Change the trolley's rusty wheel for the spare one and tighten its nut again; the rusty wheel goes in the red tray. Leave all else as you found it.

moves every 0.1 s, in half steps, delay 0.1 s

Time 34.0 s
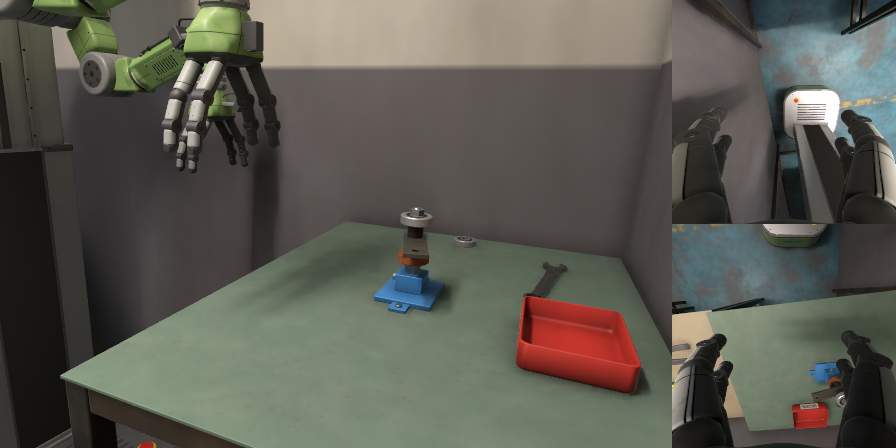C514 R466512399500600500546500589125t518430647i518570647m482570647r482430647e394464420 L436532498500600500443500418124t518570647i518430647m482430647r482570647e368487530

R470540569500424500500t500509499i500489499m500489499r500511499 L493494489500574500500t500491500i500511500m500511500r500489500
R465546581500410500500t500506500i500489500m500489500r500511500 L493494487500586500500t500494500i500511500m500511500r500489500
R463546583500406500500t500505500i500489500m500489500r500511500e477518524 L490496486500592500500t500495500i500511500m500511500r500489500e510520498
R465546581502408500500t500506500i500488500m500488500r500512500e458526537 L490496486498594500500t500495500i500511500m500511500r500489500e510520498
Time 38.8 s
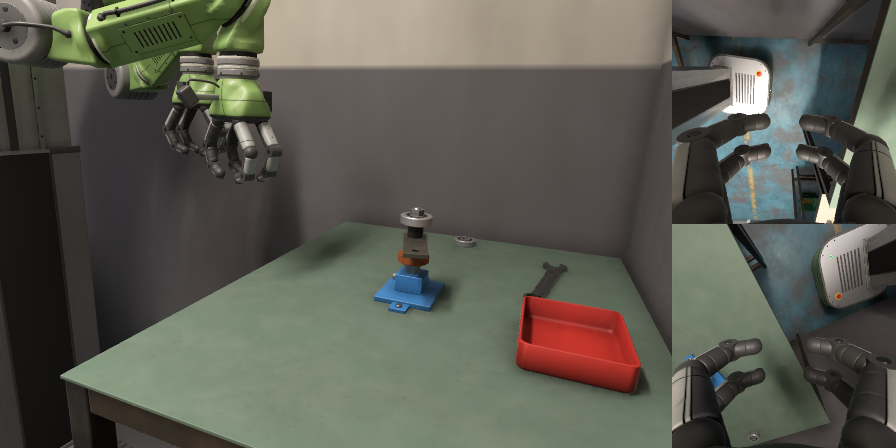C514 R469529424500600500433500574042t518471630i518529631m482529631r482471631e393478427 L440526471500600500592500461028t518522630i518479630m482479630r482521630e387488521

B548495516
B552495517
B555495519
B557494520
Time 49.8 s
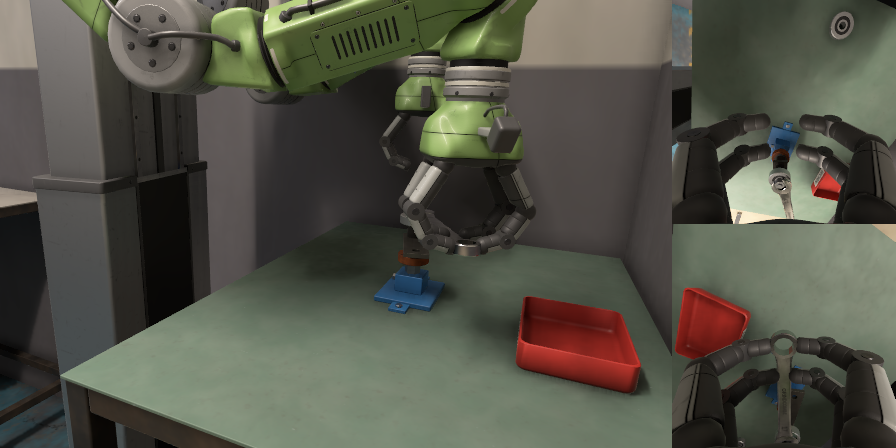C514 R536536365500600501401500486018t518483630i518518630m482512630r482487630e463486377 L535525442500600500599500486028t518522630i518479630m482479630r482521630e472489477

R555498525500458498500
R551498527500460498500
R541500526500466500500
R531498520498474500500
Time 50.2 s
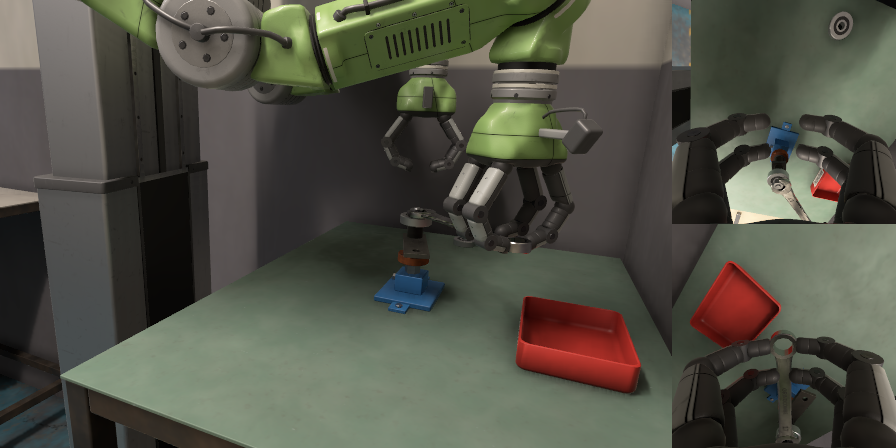C514 R548536369500600501409500459018t518483630i518517630m482512630r482487630e473485376 L536526442500600500599500486028t518522630i518479630m482479630r482521630e472489478

R524498503498486498500
R521496487
R519486477
R519476481
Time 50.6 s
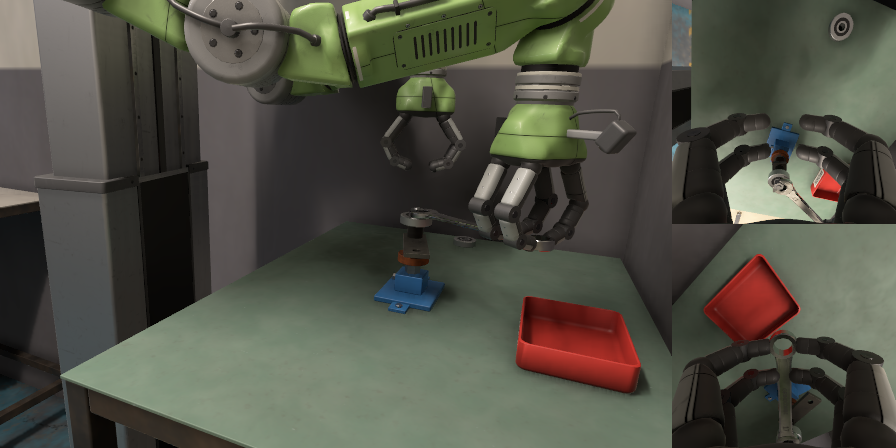C514 R553535369500600501413500451018t518483630i518517630m482513630r482487630e478484376 L536526443500600500599500486028t518522630i518479630m482479630r482521630e472489478

R514466497500508498500
R513462517500518500500
R520490543500536500500
R530528566500552500500
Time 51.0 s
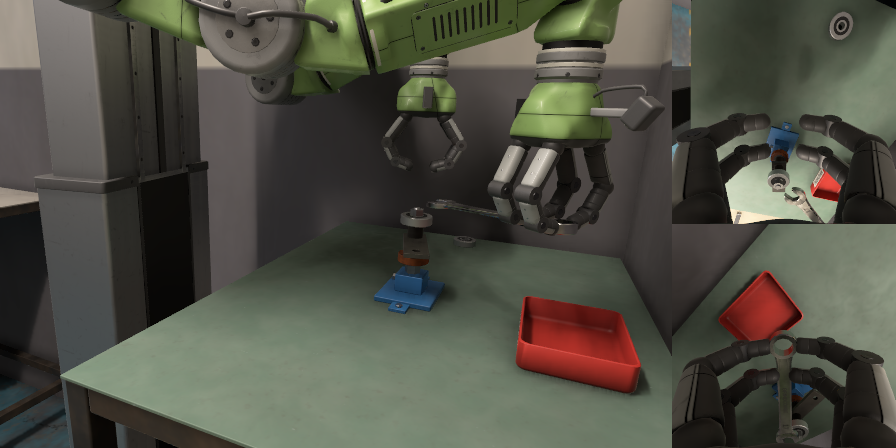C514 R557529370500600500409500459019t518483630i518517630m482512630r482487630e482482376 L536526442500600500599500486028t518522630i518479630m482479630r482521630e472489478

R538556578500562500500
R541566582500566500500
R543570585502570498500
R541572584502570498500
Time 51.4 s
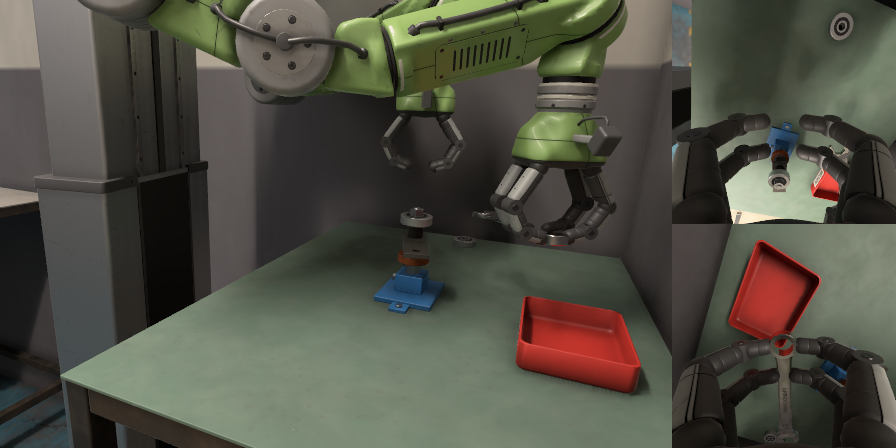C514 R565541386499600499400499503019t518483630i518517630m482512630r482487630e490489381 L536526442500600500599500486028t518522630i518479630m482479630r482521630e472489477

R539572582502568498500
R538572578500564498500
R527568558502548496500
R516566537502530496500
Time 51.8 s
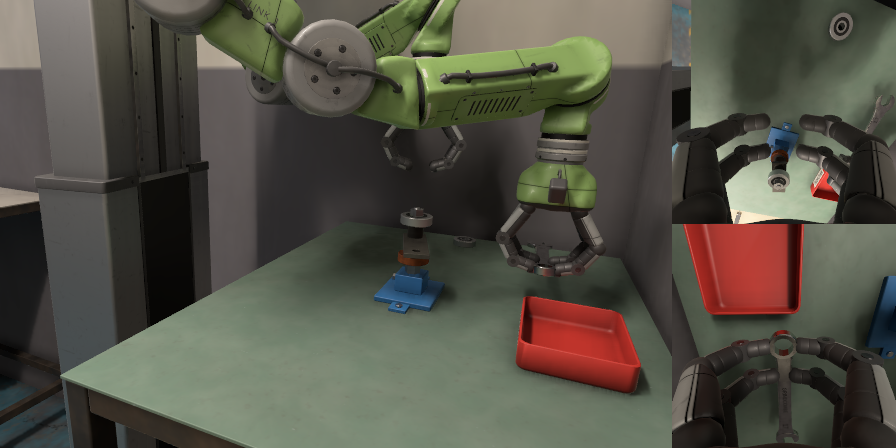C514 R574556402499600499412500548019t518483630i518517630m482512630r482487630e499492387 L536526442500600500599500486028t518522630i518479630m482479630r482521630e472489478

R505552514502514498500
R500536504e506498502
R496518498
R496506498
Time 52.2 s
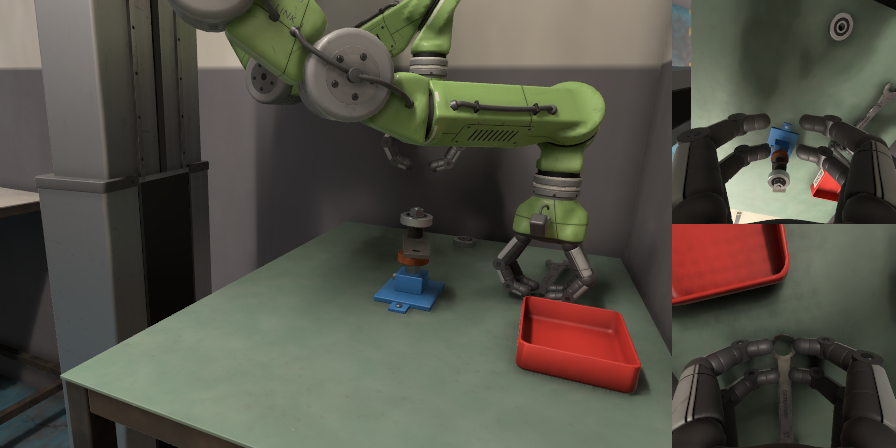C514 R575566406499600499417500556019t518482630i518517629m482512631r482487631e501492388 L536526442500600500599500486028t518522630i518479630m482479630r482521630e472488478

R496506498
hold
R500498500
hold
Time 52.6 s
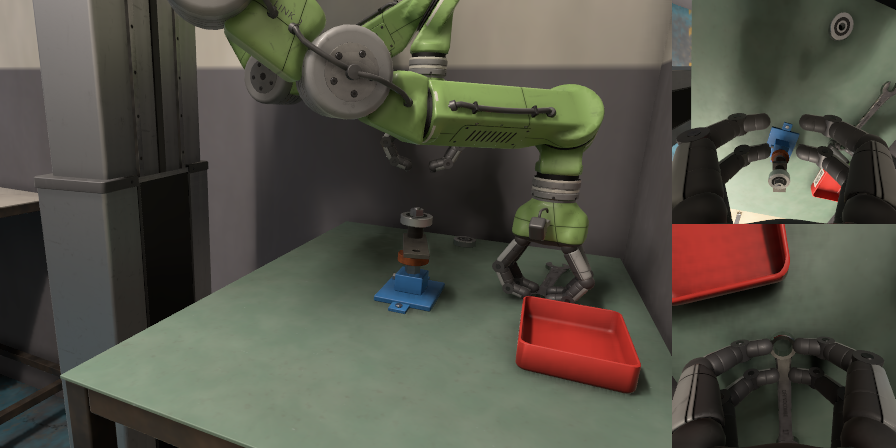C514 R575566406500600500417500556019t518482630i518517629m482512631r482487631e501492388 L536526442500600500599500486028t518522630i518479630m482479630r482521630e472488478

hold
Ri500472479m500476481r500525482
hold
R498498500
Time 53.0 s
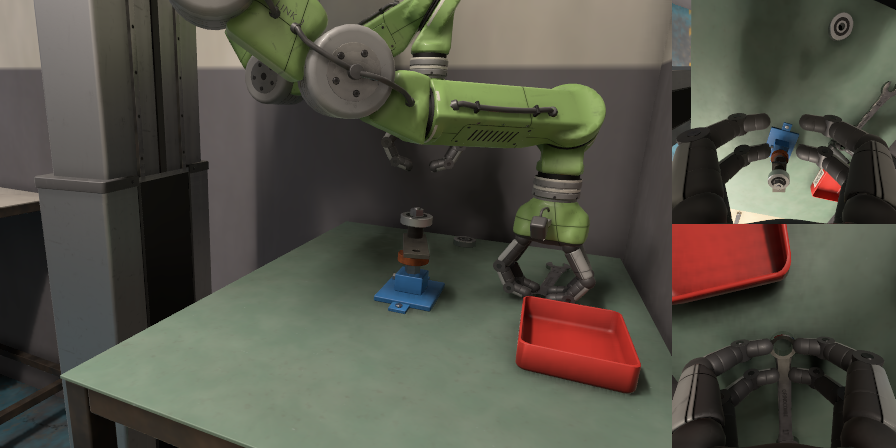C514 R575566406500600500417500556019t518482630i518517629m482512631r482487631e501492388 L536526442500600500599500486028t518522630i518479630m482479630r482521630e472488478

hold
hold
hold
Rt500514492i500477485m500480486r500520487
Rt500505497i500491496m500493496r500508496
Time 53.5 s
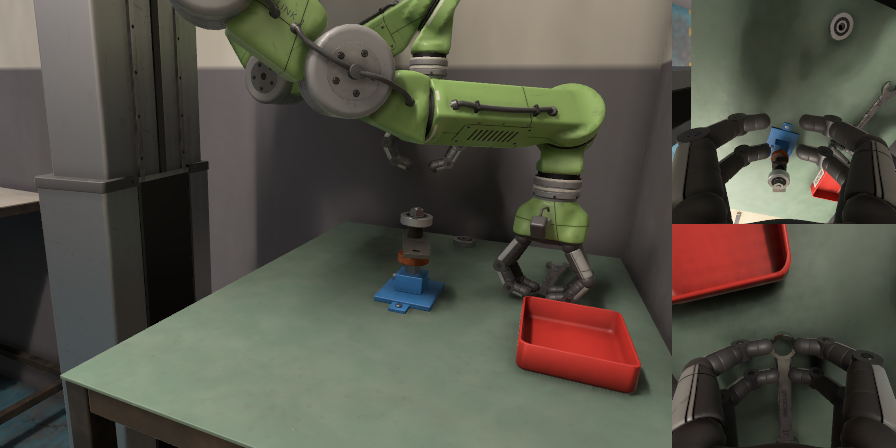C514 R575566406500600500417500556019t518482630i518517629m482512631r482487631e501492388 L536526442500600500599500486028t518522630i518479630m482479630r482521630e472488478

Rt500499500i500500501m500501500r500500501
Rt500499500i500501500r500499500
Rt500498500i500502500m500502500r500498500
Rt500498500i500502500m500503500r500497500
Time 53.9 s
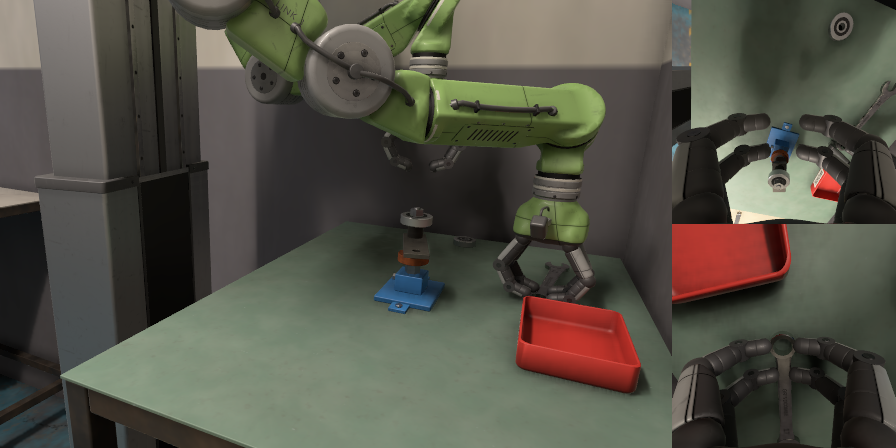C514 R576565406500600500417500556021t518480630i518517630m482513631r482486631e501492388 L536526442500600500599500486028t518522630i518479630m482479630r482521630e472488478

R496490498t500495499i500506500m500508499r500492499
R494476496t500490501i500512501m500514500r500486500
R481458487500498498500t500489501i500514504m500516500r500485500
R465444478500496500500t500493502i500509502m500512500r500489500
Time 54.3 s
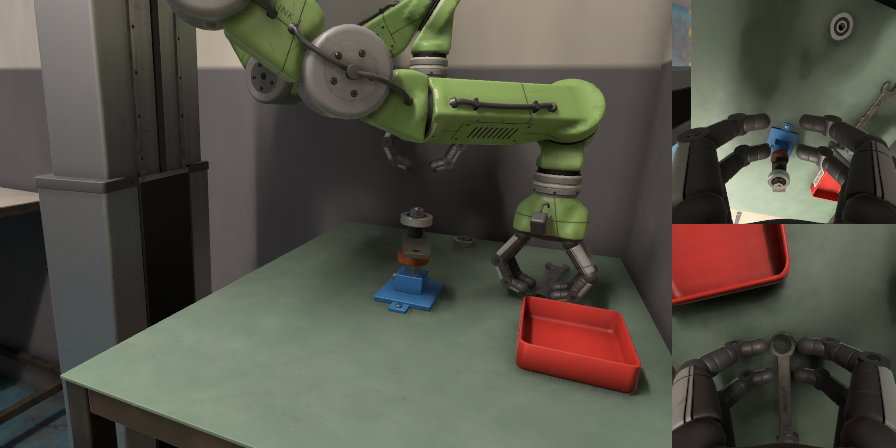C514 R575562405500600500417500556037t518473630i518526630m482522631r482477631e499492388 L536526442500600500599500486028t518522630i518479630m482479630r482521630e472488478

R444434467500494500500i500503500
R432430460500494500500i500500498 L498498498
R424432456500494502500t500501499
R424432454500492502500 L498498498500502500500
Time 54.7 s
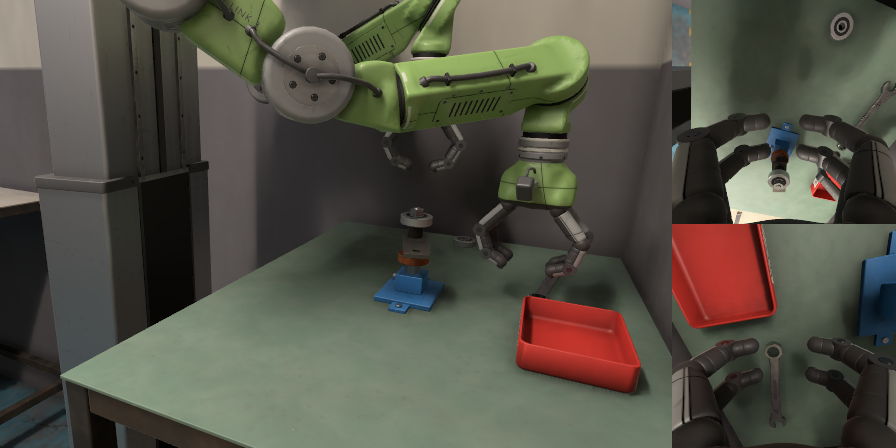C514 R565551399501600500415501553047t518468632i518531631m482531631r482469631e489493384 L536526442500600500599500486028t518522630i518479630m482479630r482521630e472488477

R423434452500492502500e465494488 L495500488500512500500e502494502
R419440451498492502500 L490504471500528500500
R415456449498492502500 L481508447500552500500
R407470447500490502500e456488492 L474508424500574498500e520504493
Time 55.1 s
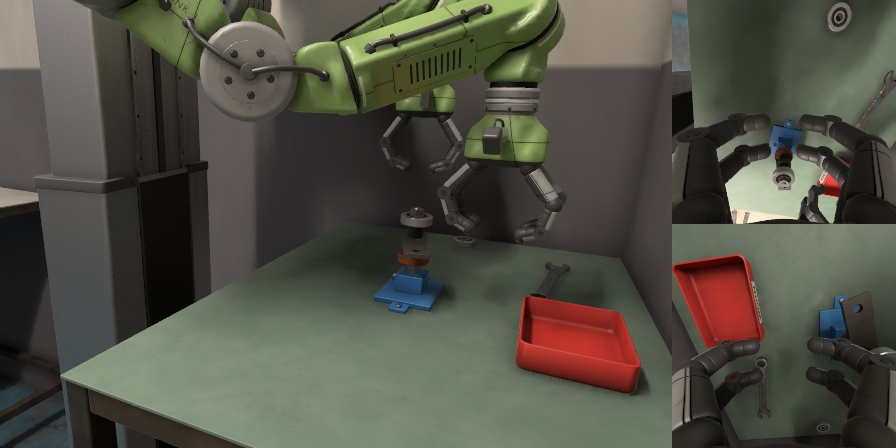C514 R547536388502600500412501548046t518469631i518531630m482532631r482469631e470493379 L535526438499600500596501473028t518522630i518479630m482479630r482521630e474488477

R405480443500490502500 L469508412498586498500e525498487
R403486443500490500500e446498495 L467510408498590500500e527494481
R401488442498490502500 L467512408498592500500e528496473
R403488445498490502500 L471514412498588500500e528504465
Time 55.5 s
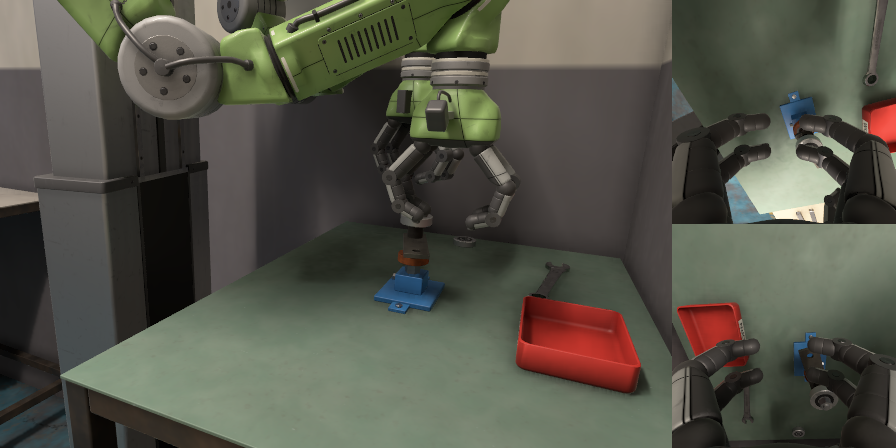C514 R530532378501600501409501542046t518469631i518531630m482532631r482468631e457494378 L529528422500600501568500427028t518522630i518479630m482479630r482521630e478488475

R405488445498490502500 L476516431498570500500
R413488449500492502500 L483522453498548500500
R434490462498494502500 L491526475498526500500
R457494476498496502500 L498524492
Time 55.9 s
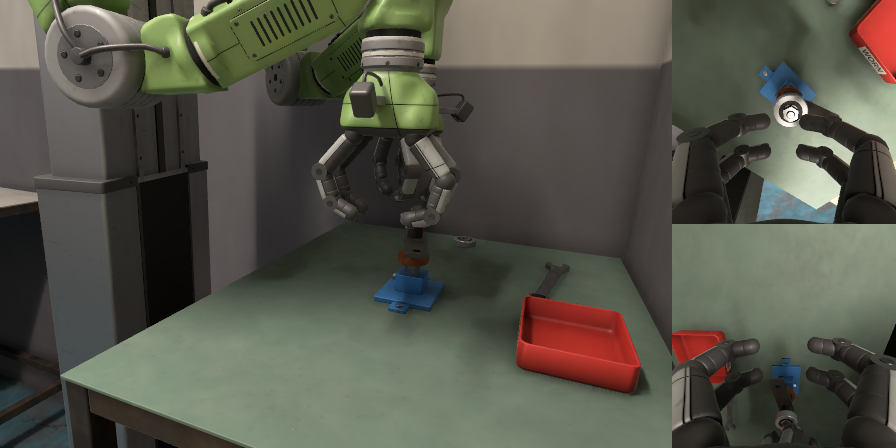C514 R511529367501600501407501536046t518469631i518531630m482532631r482468631e439490381 L524532407500600501524501403028t518522630i518479630m482479630r482521630e483490469

R479498489 L500516502
hold
hold
L500498500
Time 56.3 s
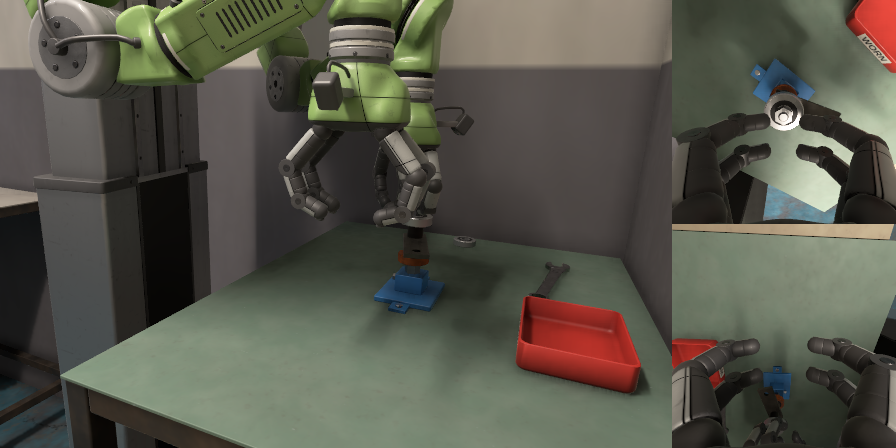C514 R506528363501600500406501534046t518469631i518531630m482532631r482468631e435489384 L524536406500600500520500402028t518522630i518479630m482479630r482521630e483492468

R498500500
hold
hold
hold
hold
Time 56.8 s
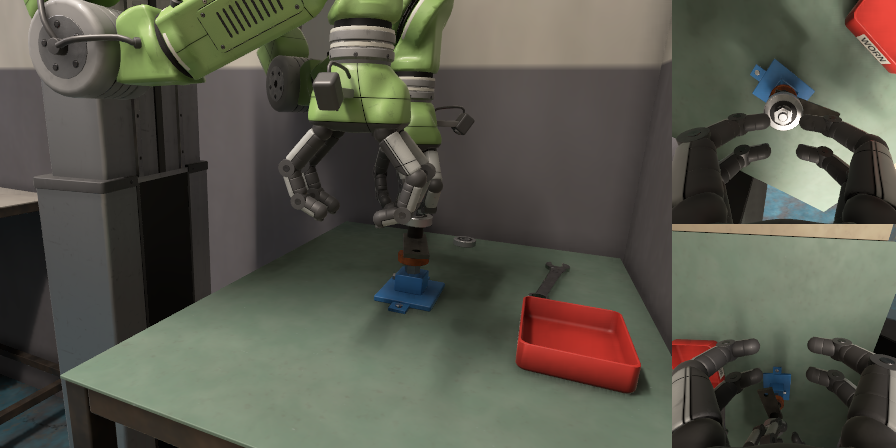C514 R506528363500600500406500535046t518469631i518531630m482532631r482468631e435489384 L524535406500600500520500402028t518522630i518479630m482479630r482521630e483492468

hold
L500500502
hold
L500500502
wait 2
L500504502500494500500t500496500i500502500m500502500r500498500
L502508502500490500500t500494500i500504500m500504500r500496500
L502508500500490500500
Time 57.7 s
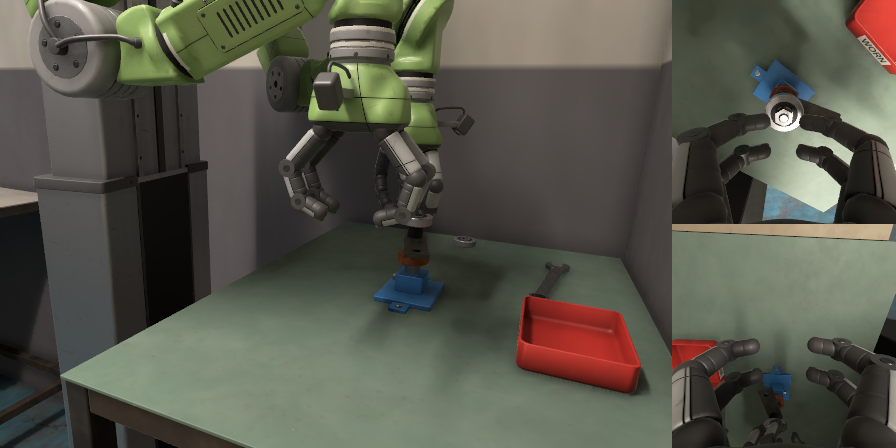C514 R506528363500600500406500535046t518469631i518531630m482532631r482468631e435489384 L524536407500600500521500402027t518522630i518479630m482479630r482521630e483492469

L500502500500490500500t500496500i500504500m500504500r500496500
L500500498500478500500i500504500m500504500r500496500
L502500494500456500500t500498500i500504500m500504500r500496500
L505500490500424500500t500502500i500500501m500500501r500500501
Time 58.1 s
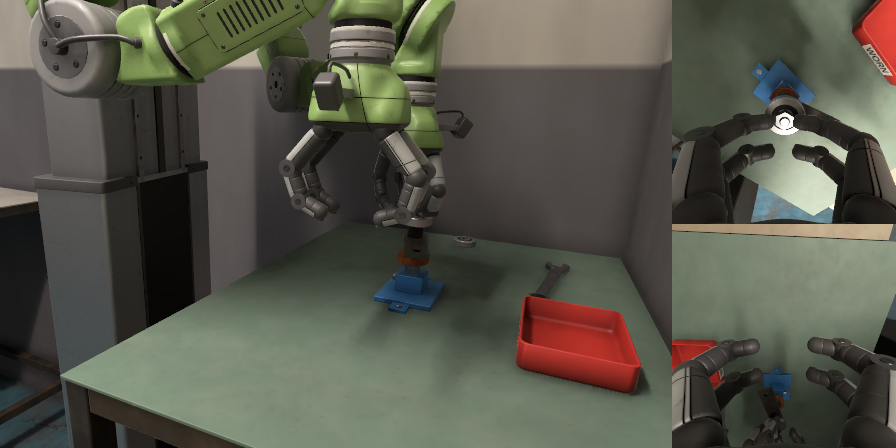C514 R506528363500600500406500535046t518469631i518531630m482532631r482468631e435489384 L525537406500600500532500405017t518516630i518483630m482483630r482517630e483492468

L509498488500394500500t500495497i500510495m500510495r500490495
L513498489500380500500t500488491i500520486m500519487r500481487
L517498491500378500500t500482488i500526481m500524482r500476482
L518498495498378500500t500485490i500522484m500515490r500485490
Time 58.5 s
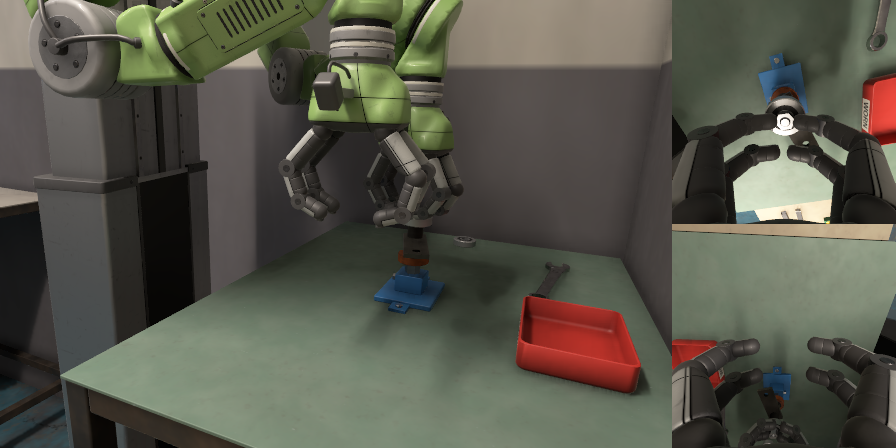C514 R506528363500600500406500535046t518469631i518531630m482532631r482468631e435489384 L527537404500600500585501447014t518515630i518486630m482493626r482507626e484488466

L518498499498376498500t500484492i500523486m500514493r500486493
L518498505500376498500t500486493i500521488m500512495r500488495
L516498509500378500500t500488494i500518490m500509496r500491496e504488498
L515500513500378500500t500491495i500514493m500506497r500494497e502498500
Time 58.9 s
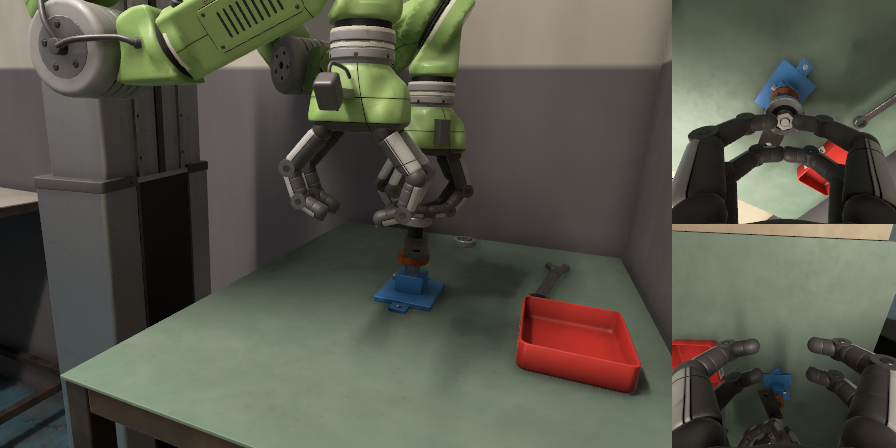C514 R506528363500600500406500535046t518469631i518531630m482532631r482468631e435489384 L531537403500600500595500532013t518515631i518486630m482494627r482506627e485484465

L511500517500378500500t500493496i500511494m500502498r500498498e500502504
L507500518500378500500t500495497i500508496m500499500r500501500e498502506
L503500520500378500500t500497498i500506497m500498501r500502501e496504508
L499500520500376500500i500505498m500497502r500503502e493502510
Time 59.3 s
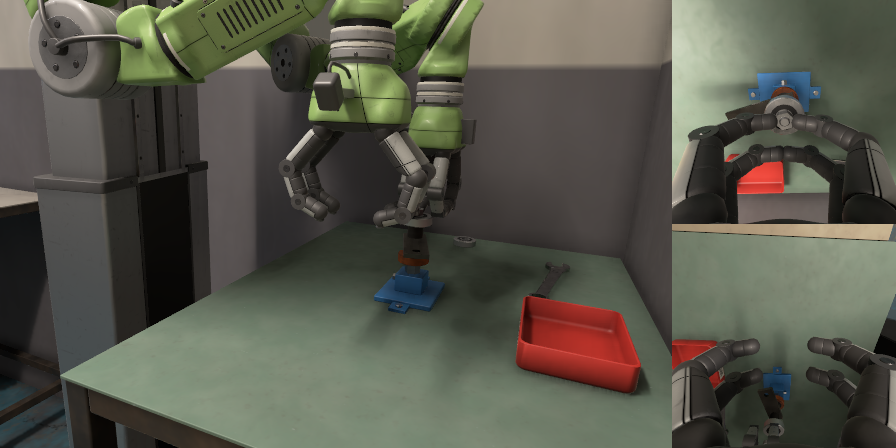C514 R506528363500600500406500535046t518469631i518531630m482532631r482468631e435489384 L533537406500600500535500594013t518515631i518486630m482493627r482507627e485483466

L495500520500376500500t500498499i500504499m500497502r500503502e491502512
L491500520500376500500m500497501r500503501e489504511
L487500517500378500500i500504498e489502513
L485500513502378500500t500497499i500505498m500500499r500500499e489500511
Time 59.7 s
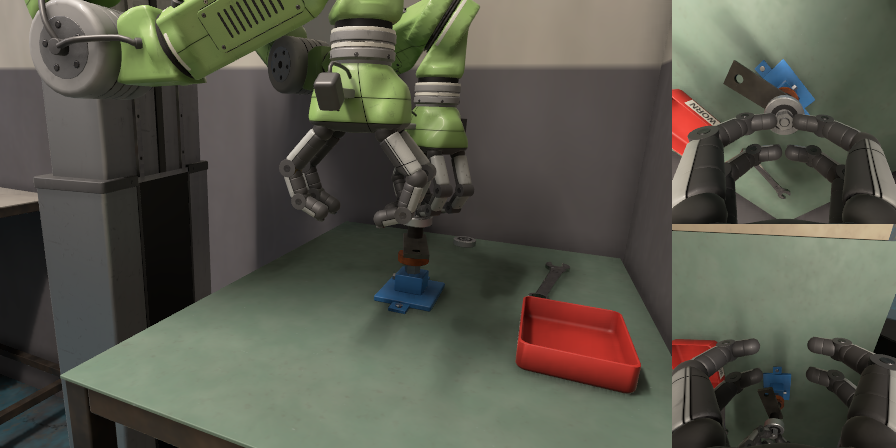C514 R506528363500600500406500535046t518469631i518531630m482532631r482468631e435489384 L533537410500600500449500586014t518515631i518485631m482490629r482510629e484484468

L481500511502376500500t500496498i500507496m500502499r500498499e489502511
L480500507500376500500t500495497i500509495m500504498r500496498e489504511
Re498482500 L480500503500378500500t500494497i500510495m500505498r500495498e491502510
L480498499500378500500e494500506
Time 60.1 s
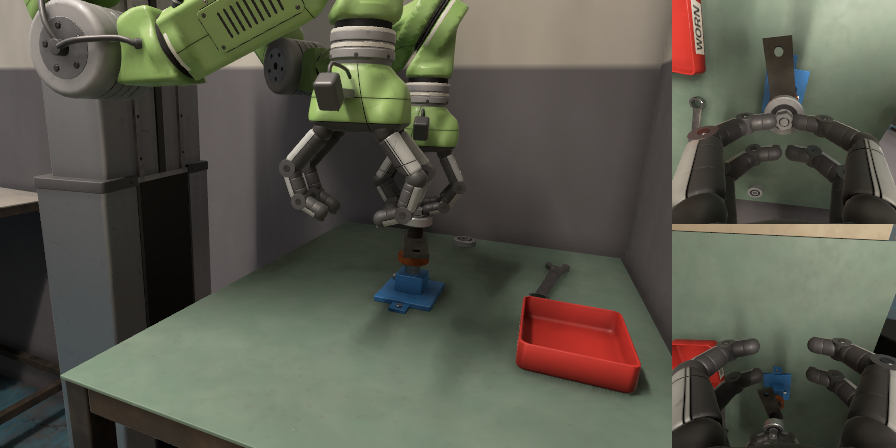C514 R506528363500600500406500535046t518469631i518531630m482532631r482468631e435489384 L530537412500600500401500515013t518515630i518485630m482491628r482509628e481484471

L480498495500382500500t500495498m500502500r500498500e496498506
L484498493500398500500t500496498i500509496m500500501r500499500e498500502
L490500493500422500500i500508496m500499500r500501500
L494500496500458500500t500497499i500506498m500498501r500502501
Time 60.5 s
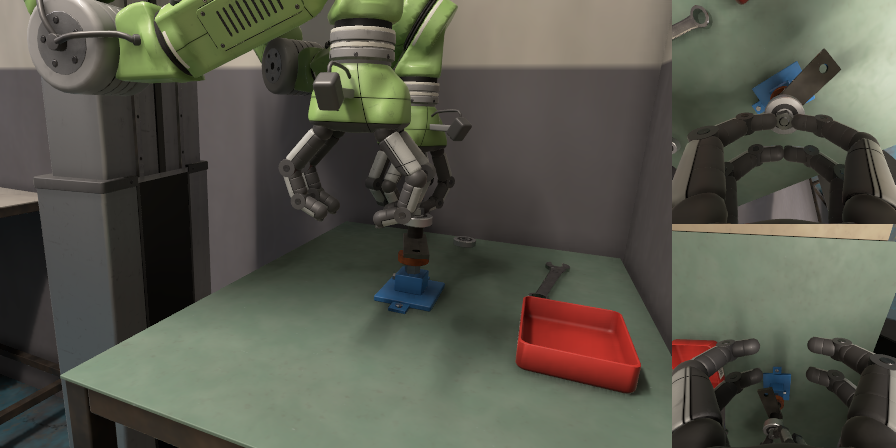C514 R506528363500600500406500535046t518469631i518531630m482532631r482468631e435488384 L526537411500600500422500437013t518514630i518485630m482493628r482507628e480484472

L496498500500484500500t500498499i500505498m500497501r500503501
hold
Li500504498m500498501r500502501
Lt500498499
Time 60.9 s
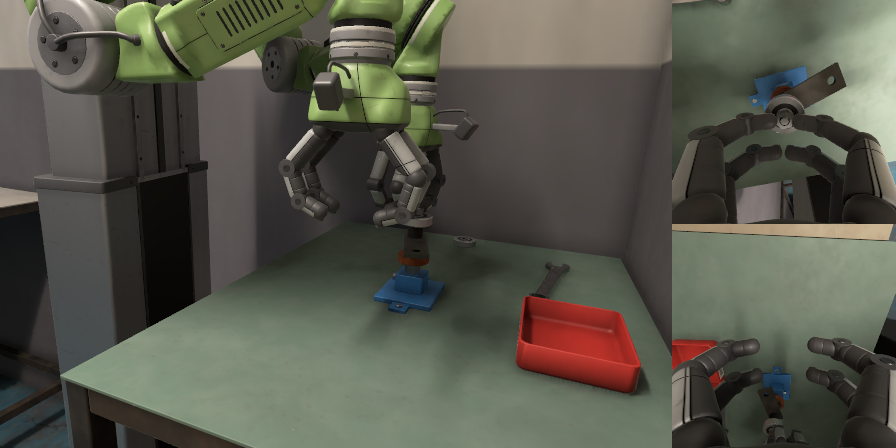C514 R506528363500600500406500535046t518469631i518531630m482532631r482468631e435488384 L526536411500600500436500423014t518515631i518485631m482490629r482510629e480483472

Lt500499500i500501500m500501500r500499500
L500500500500502500500t500501500i500499500m500500499r500500499
L500500502500504500500t500501500i500499500
L500500502500510500500t500502500i500498500m500498500r500502500
L502500504500530500500t500503500i500497500m500497501r500503501
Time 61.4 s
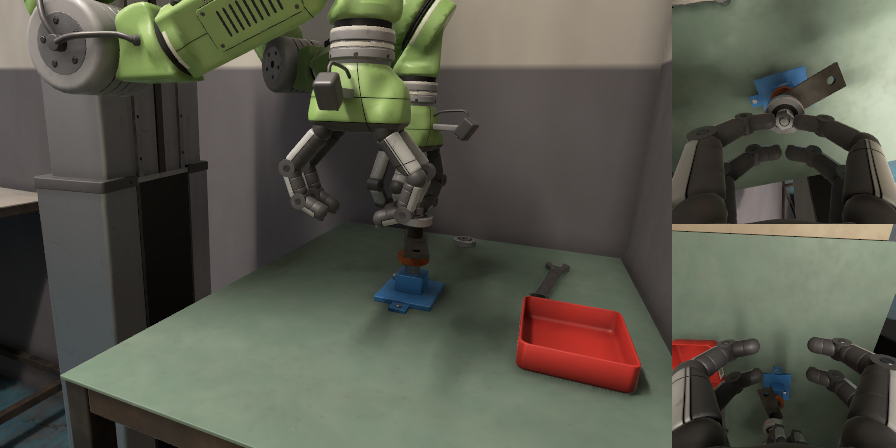C514 R506528363500600500406500535046t518469631i518531630m482532631r482468631e435488384 L526536411500600500434500425016t518516631i518484631m482490628r482510628e480483472

L506500504500554500500t500504500i500495500m500493501r500507501
L512500507500582500500t500502499i500497499m500493501r500507501
L516498507498606500500i500499499m500494501r500506501
L518498505498618500500t500499500i500501500
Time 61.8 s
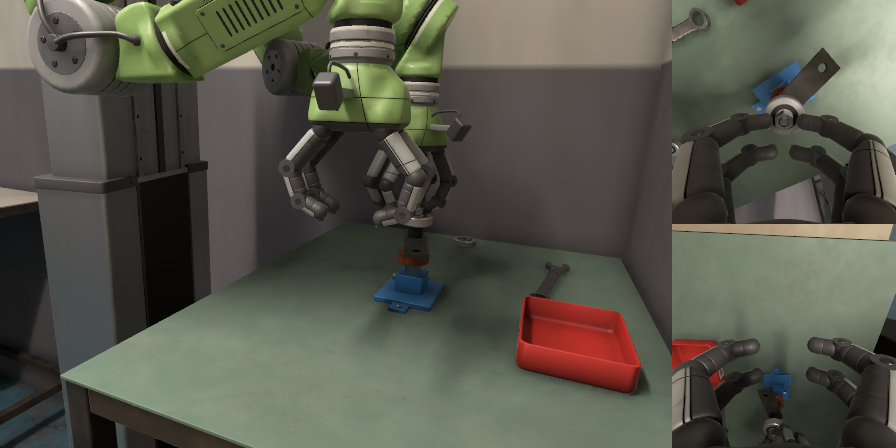C514 R506528363500600500406500535046t518469631i518531630m482532631r482468631e435488384 L527537412500600501412500453024t518520631i518480631m482485629r482515629e481485472

L518500501500622500500m500498501r500502501
L516500497500622500500
L516500493500622500500
L513500489500622500500
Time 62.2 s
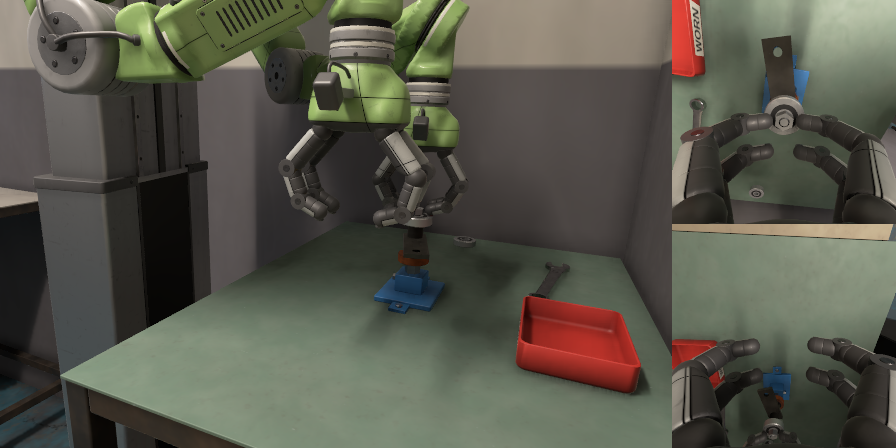C514 R506528363500600500406500535046t518469631i518531630m482532631r482468631e435488384 L531537412500600500407500537022t518519631i518481631m482481630r482518630e482489470

L511500487500622498500
L507498484500620500500
L505498484500620500500
L501498482500622500500
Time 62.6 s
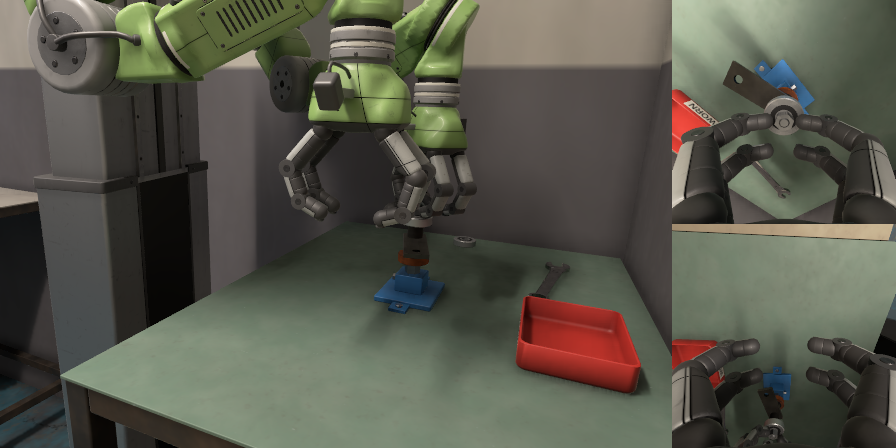C514 R506528363500600500406500535046t518469631i518531630m482532631r482468631e435488384 L533537409500600500469500595022t518519631i518481631m482481630r482519630e485492466

L495500482500622500500
L491500483500622500500
L487500485500622500500
L485498489500622500500e498506498
